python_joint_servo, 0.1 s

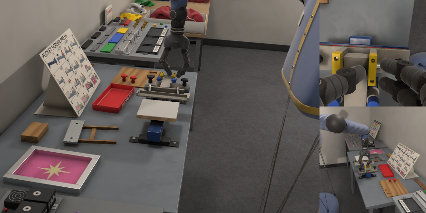R joints 105 69 -120 123 -74 -4 -36, 572 -443 146, 0 0 -100, -100 3 0, 19, tips 0 -22 177, 15 20 178, -15 20 178. Torso joints 781. Base. Camera 487 1346 801, 7 -90 -42, -99 -10 5
arm.servo_j([1.836, 1.199, -2.095, 2.149, -1.289, -0.076, -0.624])
arm.gripper.move(0.019)
arm.move_thumb(0.000, -0.022, 0.177)
arm.move_index(0.015, 0.020, 0.178)
arm.move_middle(-0.015, 0.020, 0.178)
torso.move(0.781)
base.move(0.000, 0.000, 0.000)

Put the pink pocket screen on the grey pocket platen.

arm.servo_j([1.867, 1.175, -2.085, 2.156, -1.311, -0.041, -0.626])
arm.gripper.move(0.034)
arm.move_thumb(0.000, -0.029, 0.177)
arm.move_index(0.015, 0.028, 0.178)
arm.move_middle(-0.015, 0.027, 0.178)
